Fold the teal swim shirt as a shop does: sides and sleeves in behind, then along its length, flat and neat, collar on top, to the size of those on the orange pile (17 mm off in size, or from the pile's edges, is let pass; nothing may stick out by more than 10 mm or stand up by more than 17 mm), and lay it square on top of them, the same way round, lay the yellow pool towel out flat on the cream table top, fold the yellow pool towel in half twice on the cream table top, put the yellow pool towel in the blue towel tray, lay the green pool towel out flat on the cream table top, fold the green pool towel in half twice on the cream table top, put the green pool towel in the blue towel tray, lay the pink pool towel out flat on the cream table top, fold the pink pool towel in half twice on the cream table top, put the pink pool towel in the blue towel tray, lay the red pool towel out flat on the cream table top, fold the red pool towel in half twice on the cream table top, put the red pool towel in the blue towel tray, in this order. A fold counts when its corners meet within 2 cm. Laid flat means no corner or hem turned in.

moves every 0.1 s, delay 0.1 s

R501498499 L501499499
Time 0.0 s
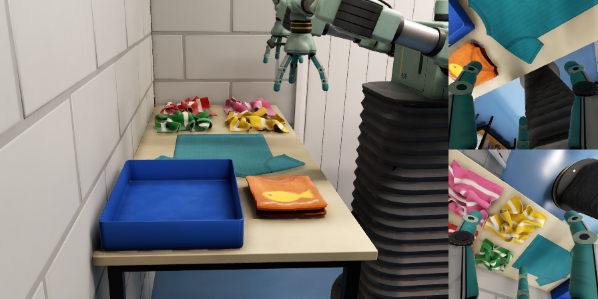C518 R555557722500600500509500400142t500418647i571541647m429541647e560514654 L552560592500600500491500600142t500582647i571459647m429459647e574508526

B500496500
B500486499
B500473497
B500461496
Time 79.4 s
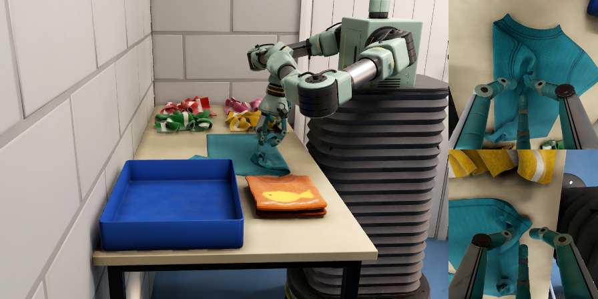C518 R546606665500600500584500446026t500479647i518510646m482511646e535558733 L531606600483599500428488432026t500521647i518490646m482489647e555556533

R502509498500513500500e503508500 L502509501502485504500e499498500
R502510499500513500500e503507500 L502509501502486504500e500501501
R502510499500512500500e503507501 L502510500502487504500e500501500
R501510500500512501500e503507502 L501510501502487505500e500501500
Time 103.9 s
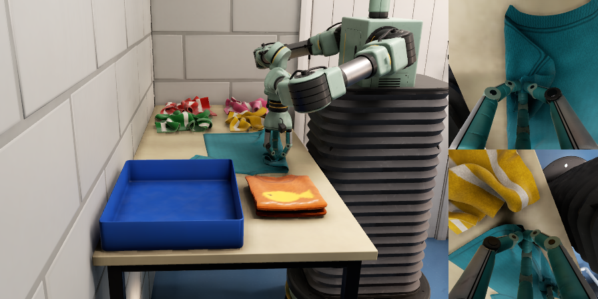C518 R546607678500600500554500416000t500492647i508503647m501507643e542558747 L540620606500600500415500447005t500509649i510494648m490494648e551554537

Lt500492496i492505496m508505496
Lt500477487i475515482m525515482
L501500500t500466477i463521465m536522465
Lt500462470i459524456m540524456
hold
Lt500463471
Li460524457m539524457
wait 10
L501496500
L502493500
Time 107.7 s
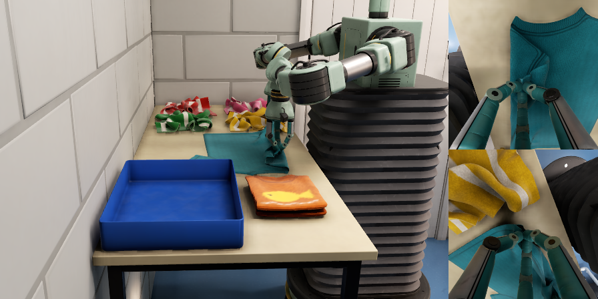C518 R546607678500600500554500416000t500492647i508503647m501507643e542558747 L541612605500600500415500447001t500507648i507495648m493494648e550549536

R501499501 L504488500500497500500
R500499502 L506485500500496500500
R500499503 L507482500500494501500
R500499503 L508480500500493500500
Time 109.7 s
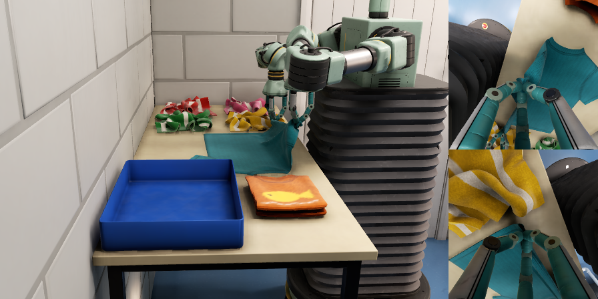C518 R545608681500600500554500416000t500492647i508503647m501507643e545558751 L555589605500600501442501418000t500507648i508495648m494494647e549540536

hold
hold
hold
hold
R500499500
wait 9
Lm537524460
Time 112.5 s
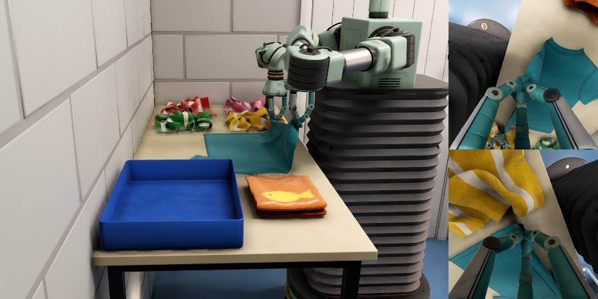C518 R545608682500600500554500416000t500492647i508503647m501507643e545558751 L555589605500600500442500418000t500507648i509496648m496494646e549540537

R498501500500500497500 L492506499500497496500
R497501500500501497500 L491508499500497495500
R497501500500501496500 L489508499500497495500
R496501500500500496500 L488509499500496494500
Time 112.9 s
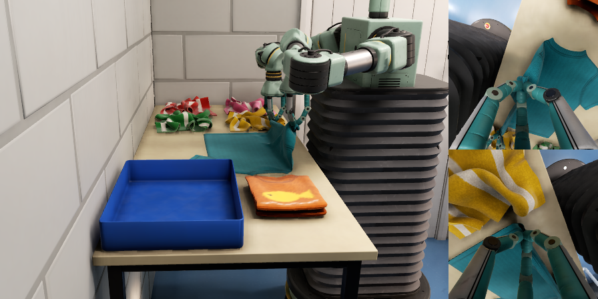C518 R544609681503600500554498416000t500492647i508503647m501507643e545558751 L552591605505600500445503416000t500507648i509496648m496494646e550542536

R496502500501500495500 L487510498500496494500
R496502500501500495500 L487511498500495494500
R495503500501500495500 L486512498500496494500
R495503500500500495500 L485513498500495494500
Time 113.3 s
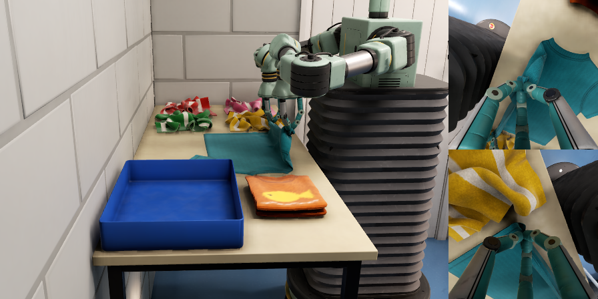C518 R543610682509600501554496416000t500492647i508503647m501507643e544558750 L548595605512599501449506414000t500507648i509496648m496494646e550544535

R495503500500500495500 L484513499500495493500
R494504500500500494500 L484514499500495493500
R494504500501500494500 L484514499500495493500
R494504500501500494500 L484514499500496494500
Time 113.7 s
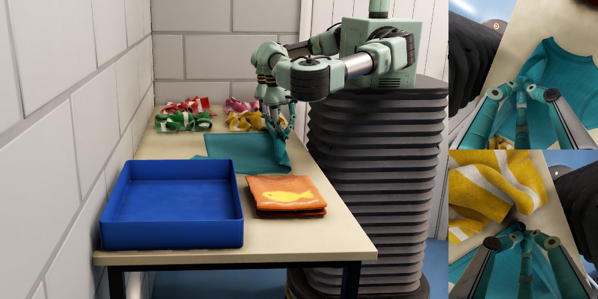C518 R541611682515599501553493416000t500492647i508503647m501507643e544559750 L543599604519598501455510411000t500507648i509496648m496494646e550547536

R494504500501500494500 L484514499500496494500
R494504500500500494500 L484515499500496494500
R494505500500500493500 L484515499500496493500
R494505499501501493500 L484516499499496493500
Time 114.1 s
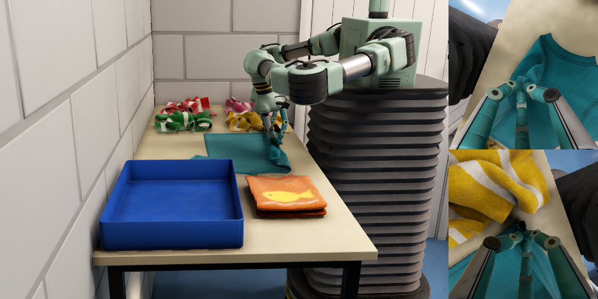C518 R539613682521598502553490416000t500492647i508503647m501507643e543559749 L538604604526596502460513410000t500507648i509496648m496494646e549549538

R493506499501501493500 L483515499499496493500
R493506499501502493500 L484515499499496494500
R493506500501502493500 L484515499499496495500
R494505500501502495500 L485514499499496496500
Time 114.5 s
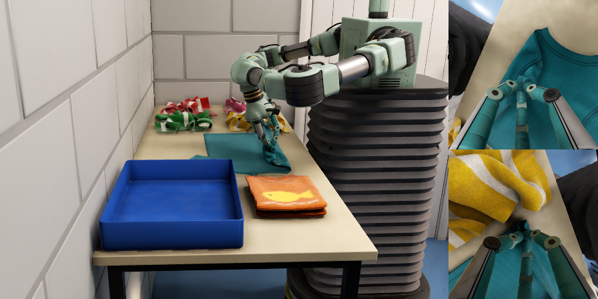C518 R536615681529596502551486415000t500492647i508502647m501507643e542560747 L532609604534594503465515408000t500507648i509496648m496494646e548551541

R494505500501502496500 L486513499
R494505499 L487512499499497499500
R494505499501501500500 L488512499499496501500
R494505499501501503500 L489511500499496503500
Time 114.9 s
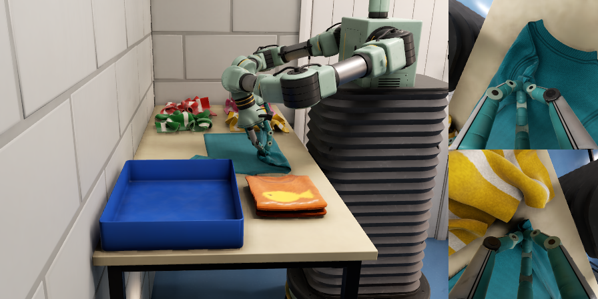C518 R534617681534594502548485414000t500492647i509502647m501507643e542560745 L528614603537593503468516406000t500507648i509496648m496494646e546553544

R494504499500501504500 L490510500498496505500
R494503499500501505500 L491507500498496506500
R494502499500501505500 L492505500498497507500
R495501500500501506500 L493503500498497508500
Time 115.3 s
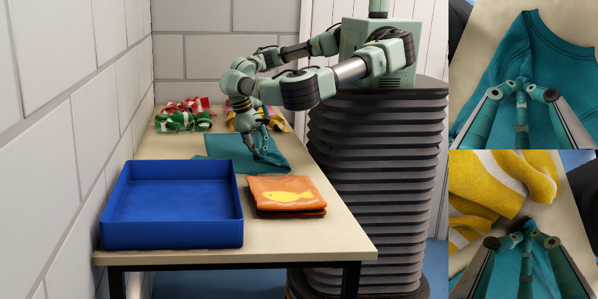C518 R532618681530595502548487413000t500492647i509502647m501507643e541561744 L524617603532595503472513405000t500507648i509496648m496494646e546555545

R496501500499500507500 L494502500498497508500
R497500500499500507500 L495502500499498508500
R497499499499500507500 L496501500499498508500
R497499499499500507500 L497500500499498507500
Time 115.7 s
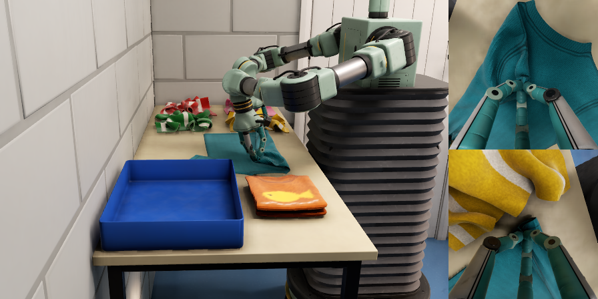C518 R530619681523597502548490413000t500492647i508502647m501507643e542561745 L521618603524597502473509404000t500507648i509496648m496494646e547555544

R498499499500500506500 L497499500499499507500
R499499500500500504500
hold
hold
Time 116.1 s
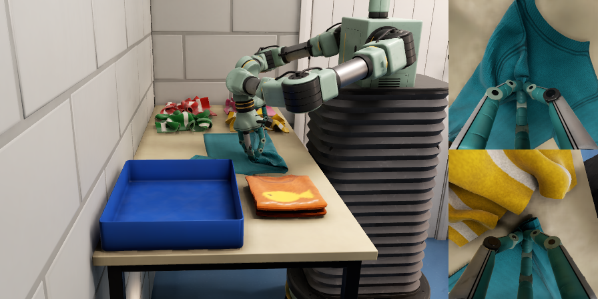C518 R529619681518598502549493413000t500492647i508502647m501507643e543561746 L520619604517598502474506404000t500507648i509496648m496494646e547556543

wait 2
R502498500 L503497500
R503497500 L505495500500501499500
R505496500500500499500 L508492501501502498500
R506496501 L510490501501502498500
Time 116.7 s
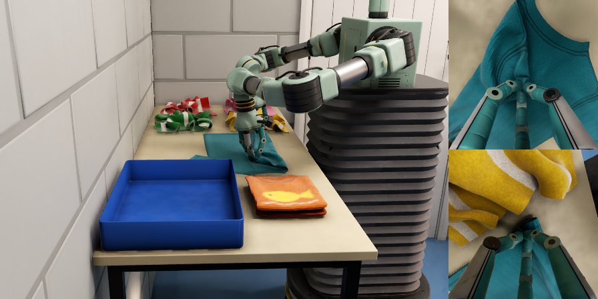C518 R529619681517598501549493413000t500492647i508502647m501507643e543561746 L521618604517599501474506404000t500507648i509496648m496494646e547556543

R507495501 L512489501501503497500
R508495501500500499500 L513487501501503497500
R509494501 L515485502501504497500
R509494501500499499500 L516484502501504497500
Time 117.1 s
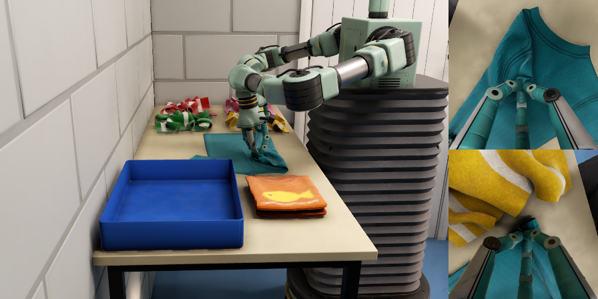C518 R531618681518598501549492413000t500492647i508502647m501507643e543561747 L524615604520598502471508405000t500507648i509496648m496494646e548554542

R510493501500499499500 L517483502501504497500
R510493501 L518482502501504497500
R511493501500500499500 L520481502501504497500
R511493501500500499500 L520481502501504498500
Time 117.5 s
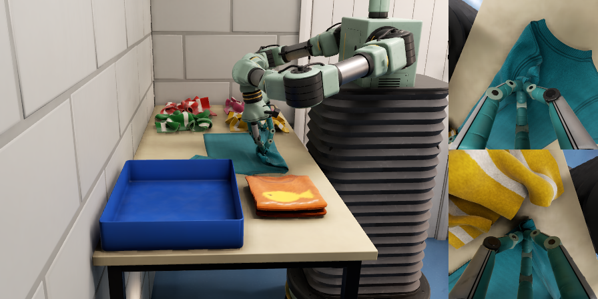C518 R534616681519598502549492413000t500492647i508502647m501507643e543560747 L529610604523597502467510406000t500507648i509496648m496494646e548552541

R512493501500499499500 L521481502501504498500
R512493501 L521480502501504499500
R512494501 L522480502501504499500
R512494501500499500500 L522480502501503500500
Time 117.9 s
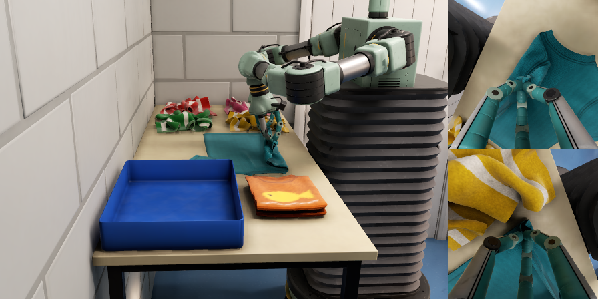C518 R537614682520598502550491414000t500492647i508502647m501507643e544560748 L535605605525597502463512408000t500507648i509496648m496494646e548549539

R512494502 L522481502501503500500
R511494502500499501500 L522481502501503500500
R511494502 L522481502501503500500
R510494501499499501500 L521482501
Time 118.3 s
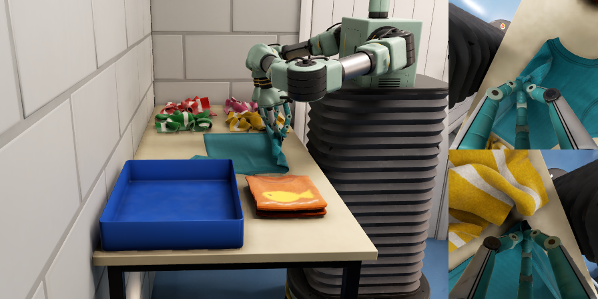C518 R541613682520598502551491414000t500492647i508502647m501507643e544560749 L542599606525597502460513409000t500507648i509496648m496494646e549547538

R510495501499499501500 L520483501500502500500
R509495501499498501500 L519484501500502500500
R509496500 L517486502500502501500
R508496500500499501500 L516487501501502501500
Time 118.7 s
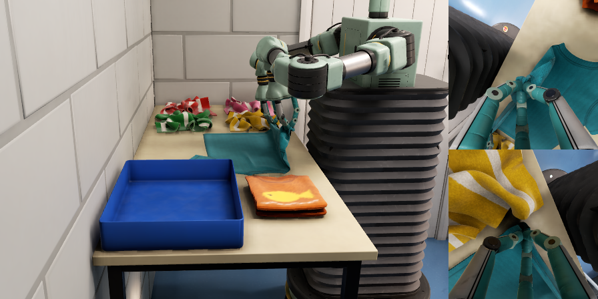C518 R543612682519598501552491415000t500492647i508502647m501507643e545559750 L548593606525597502458513410000t500507648i509496648m496494646e549545537

R507496500500499501500 L514489501
R506497501 L512490500
L509493500500501500500
R503498500500500501500 L505496500
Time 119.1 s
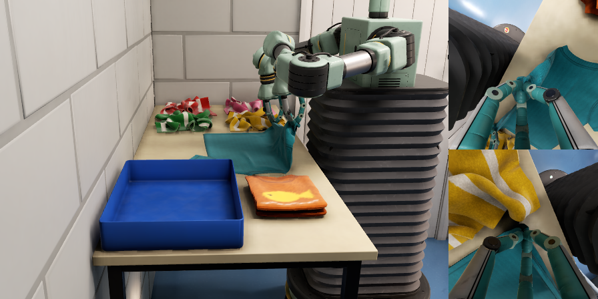C518 R545611682518598501553492416000t500492647i508502647m501507643e545559751 L552590606524597503456513411000t500507648i509497648m496494646e549544537

hold
hold
R501499500
hold
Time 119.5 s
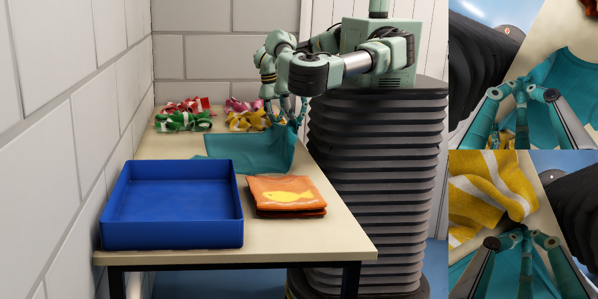C518 R546610682517599501553492416000t500492647i509502647m501507643e545559751 L553589606524597502456513411000t500507648i509497648m496494646e549544537

hold
R499500500500500498500 L500500500
R497502500500501496500 L498502500500499499500
R495504499501501494500 L496504500
R493506499501501493500 L495506500500499498500
R492507499501501492500 L494507500500498497500
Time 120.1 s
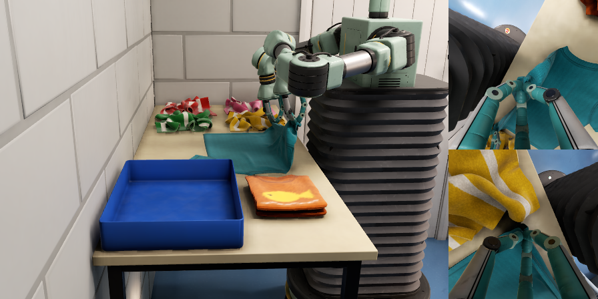C518 R545611683520598501552490415000t500492647i509502647m501507643e545559750 L553590606525597502456513411000t500507648i509497648m496494646e549544537

R491508499501502492500 L493508499500498497500
R490508499501502492500 L492509499500498496500
R490508499501502492500 L491510499499498496500
R490508499502501492500 L491511499499498496500
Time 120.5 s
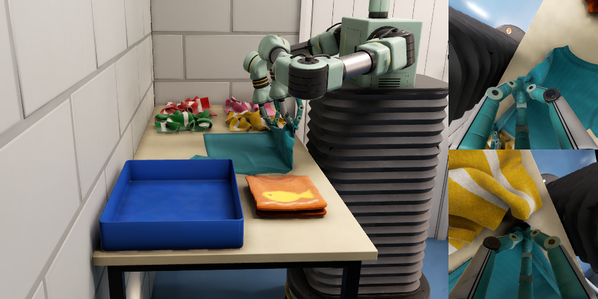C518 R542614682529596502550487414000t500492647i509502647m502507643e544561748 L550593606528596503459515410000t500507648i509497648m496494646e549546537

R490507498501501493500 L491511499499498496500
R490507498501501494500 L491511499500498497500
R491506499501501495500 L491510499500498497500
R492505499501501496500 L492509500500498497500
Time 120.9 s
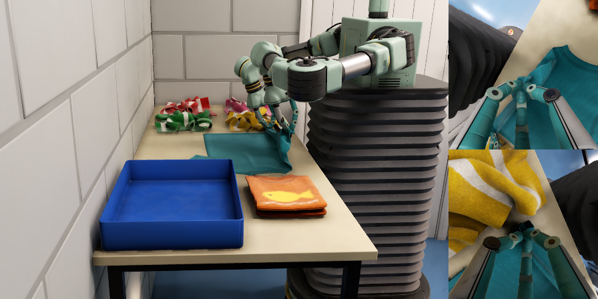C518 R539617682537593503547484414000t500492647i509502647m502507643e542561746 L547597606533594503461516409000t500507648i509497648m496494646e549548538

R493504499501501497500 L493508500500499497500
R494503499 L494507500500499498500
R495502500500500498500 L496506500500499498500
R497501500500500499500
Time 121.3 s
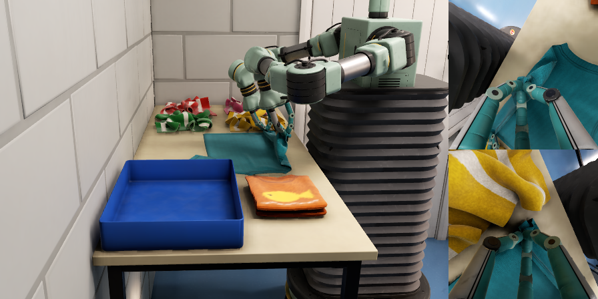C518 R536618681541591503546483413000t500492647i509502647m502507643e541561744 L544600606536593503463517409000t500507648i509497648m496494646e549549539

L499501500
hold
hold
hold
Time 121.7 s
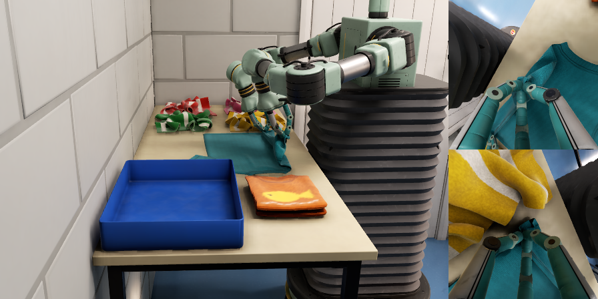C518 R535619681542591503546482413000t500492647i509502647m502507643e541561743 L543601606537593504464518408000t500507648i509497648m496494646e549550539

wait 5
L500501500
L498503500500499499500
R500499500 L496505499
R500499500500500501500 L495506499499499498500
R499499500 L493507499499499498500
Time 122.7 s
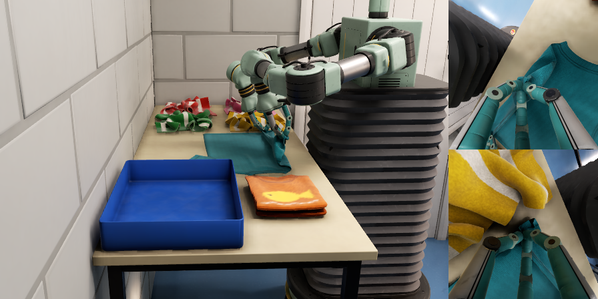C518 R535619681542591503546482413000t500492647i509502647m502507643e541561743 L543602606538593504465518408000t500507648i509497648m496494646e548550539

R499499500500500502500 L492509499499498498500
L491510498499498499500
R499498500500500502500 L490510498499497499500
R499498499500500502500 L489511498
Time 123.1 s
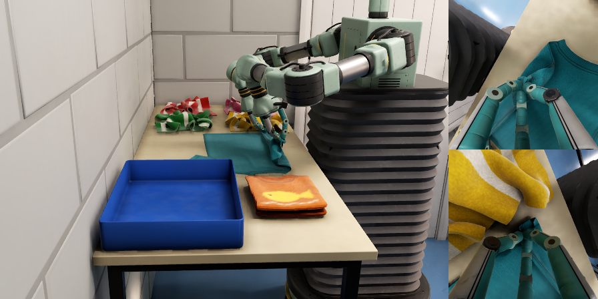C518 R535619681540591503546483413000t500492647i509502647m502507643e541561743 L540605606540592504467518407000t500507648i509497648m496494646e548551540

R499498499500500503500 L489511498499497500500
R499499499500500503500 L488512498499497500500
R498499500499500503500 L488512498498497500500
R498499500499500503500 L487512498498497500500
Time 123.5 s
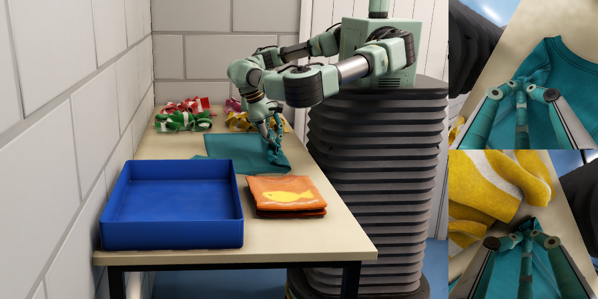C518 R534619681538592503546484413000t500492647i509502647m502507643e541561743 L536608605540592504470517406000t500507648i509497648m496494646e547552542

R498499500499500503500 L487511498498496501500
R499499500500500504500 L488511498498496502500
R499498500500500504500 L488510498498496502500
R499498500500500504500 L488509498498497503500
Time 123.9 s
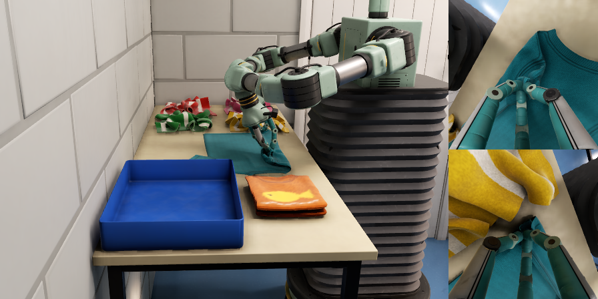C518 R533619681535594503547485413000t500492647i509502647m502507643e541561744 L532613604540592503473515405000t500507648i509497648m496494646e547553543

R498498500500500504500 L488508498499497503500
R499499500500500505500 L489507499499497504500
R499499500499500505500 L490505499499497506500
R500499500499500505500 L492504499498497507500
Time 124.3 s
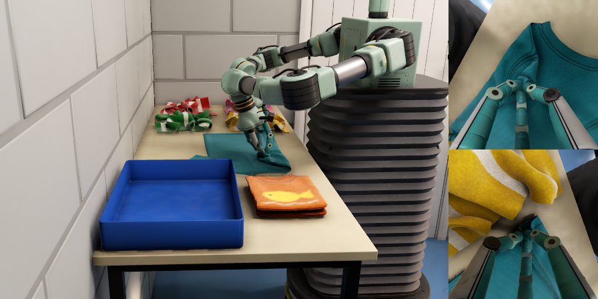C518 R532619681531595503548487413000t500492647i509502647m502507643e541561744 L528616604537593503476513404000t500507648i509497648m496494646e546554544

R500499500499500504500 L493503499498498508500
R500499499500500504500 L495502499499498508500
R500499499500500503500 L496501499499498507500
hold
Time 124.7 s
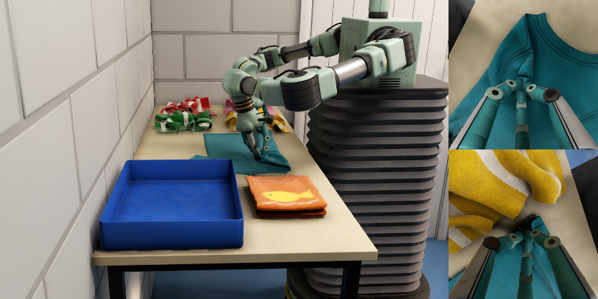C518 R532619681526597502548489413000t500492647i509502647m502507643e542561745 L525617604529596502478509403000t500507648i510497648m496494646e547555544

R501499500 L499500500
R501499500500500501500
hold
hold
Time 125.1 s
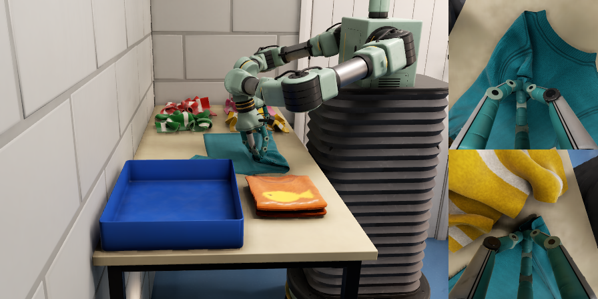C518 R531619681524597502548490413000t500492647i509502647m502507643e542561745 L524618603526597502479508403000t500507648i510497648m496494646e547555543

hold
hold
R500499500500500502500 L501499499500501503500
R500498500499499505500 L501498500500502506500
R499498501499498509500 L501498500499503510500
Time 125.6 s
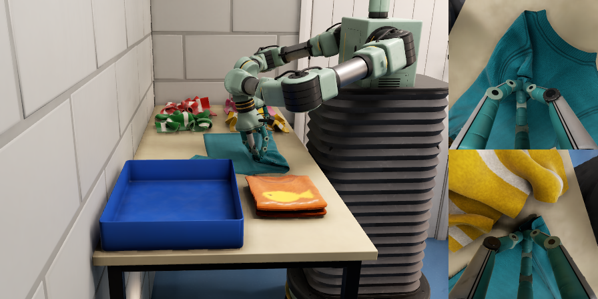C518 R531619681523597502548490413000t500492647i509502647m502507643e542561746 L524618603525597502478508403000t500507648i510497648m496494646e547555543

R498498501498497512500 L501498500499503512500
R498498501498497513500 L501498500499503514500
R498498501498497513500 L501498500499503514500
R498498500499498512500 L501498500499503513500
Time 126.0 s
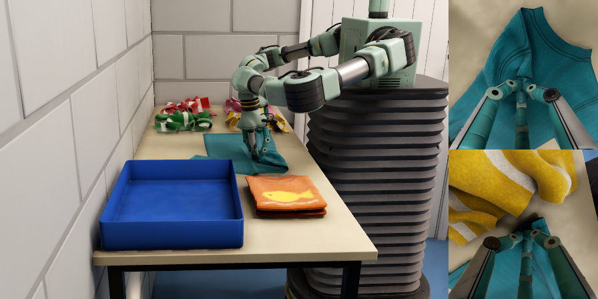C518 R530619681513599501551494414000t500492647i509502647m502507643e544561748 L523618603514599501474505403000t500507648i509497648m496494646e549555541

R498498500499498510500 L501498500500503511500
R499498500 L501499500500502507500
hold
R500498500500500502500
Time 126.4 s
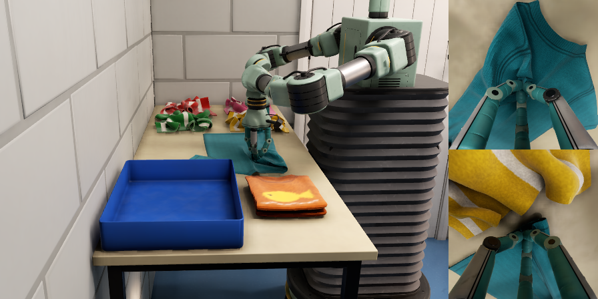C518 R529619681501600500554499416000t500492647i509502647m502507643e545561749 L523617603501600500471501404000t500507648i509497648m496494646e550555539

hold
L501498500500500501500
hold
hold
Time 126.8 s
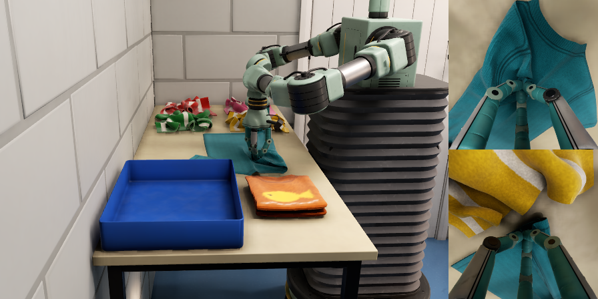C518 R529619681500600500554500416000t500492647i509502647m502507643e545561750 L523618603500600500471500404000t500507648i509497648m496494646e550555539

hold
R501499500500500501500t500532476i462481462m527478469 L501499499500501501500t500465472i459521458m534524462
R501499500500499502500t500520485i473488477m516484483 L501500499500501502500t500478484i471515475m523517478
R501499500500499503500t500500496i495500494m494497498 L501500499499502503500t500500495i494501493m500504495
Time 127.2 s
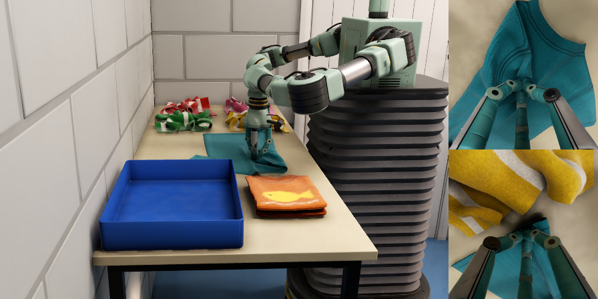C518 R529619681499600500554500416000t500492647i509502647m502507643e545561750 L523617603499600500470500405000t500507648i509497648m496494646e550555538

R501499500499499504500t500488500i509508500m481504504 L501499500499502503500t500514498i508493498m486496500
R501498500499500504500t500487501i510510501m478505505 L500499500499502503500t500515499i510492499m484495501
R501498500499500504500t500486502i512510502m480507505 L500498500500502504500t500515501i511491501m483494503
R500498500500499504500t500495501i506504501m492503502 L500499500500502504500t500506501i506496501m493497502
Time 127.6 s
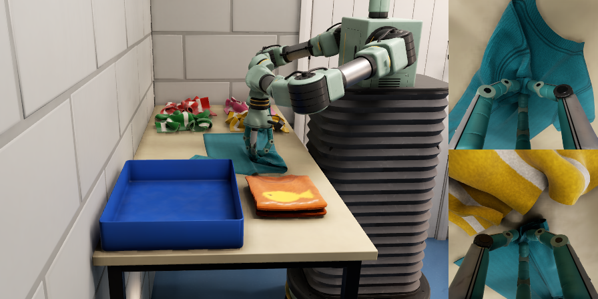C518 R529619681495600499554502416021t500480646i516509646m485509646e545561750 L523618603496600500468498405021t500520646i516491646m484491646e551555538

R500499500500499504500i502501500m499501500 L501499500500502504500t500500501i501499501m499499501
R500499499500499504500t500502500i499499500m502499500 L500499500499502505500t500496499i494503498m507503498
R500499500500499504500 L500499500499502505500t500489495i485509493m515508492
R500498500500499505500 L499499500499502506500t500484492i479512488m521512488
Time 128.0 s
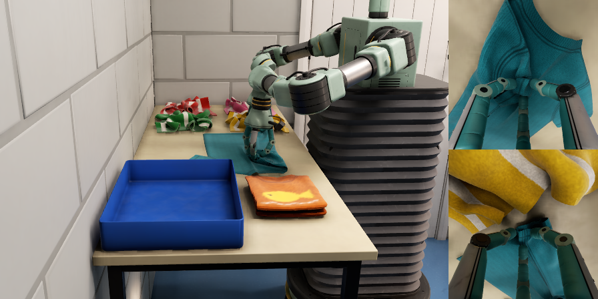C518 R528619681491600499555504417028t500478647i519511647m481511647e546561751 L522618603491600499466496406024t500521646i517490646m483490646e551555538

R499498500500499505500 L498499499499502506500t500490496i488507494m512507494
R498498500499499506500 L497499499499503507500t500499501i498501500m502501500
R497498500499498506500 L496499499499503508500t500502502i501499502m499499502
R496499500500498507500 L495499499499503508500t500502502i502499502m498498502
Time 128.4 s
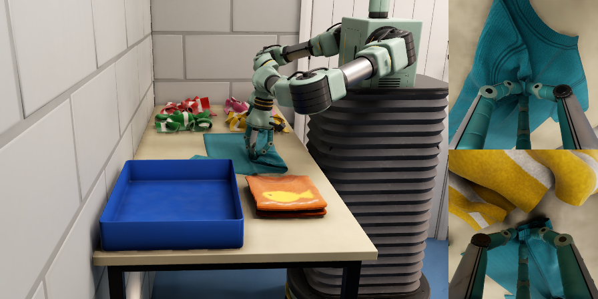C518 R527618681485599498556507417027t500478647i519511647m481511647e546561751 L521618603485599499464493407006t500513643i509495642m491496642e551555537

R495499500500498506500 L494499499499502508500t500502502i502499502m498498502
R495499499500499506500 L493499499499502507500i502498502m498498502
R495498499500499504500 L493500498499501506500t500501501m498499502
R495498500 L492499498i502499501
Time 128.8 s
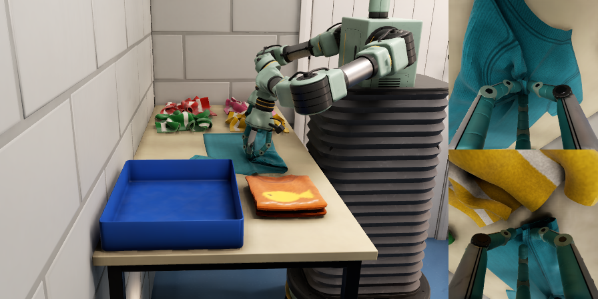C518 R525618681479598498557511418027t500478647i519511647m481511647e546561752 L519618603476597498463489408011t500516645i511494645m489494645e552555536

R495498500 L492499498
R495499500 L492499499
R494499499 L492499499
R494499499 L492499499t500501501i501499501
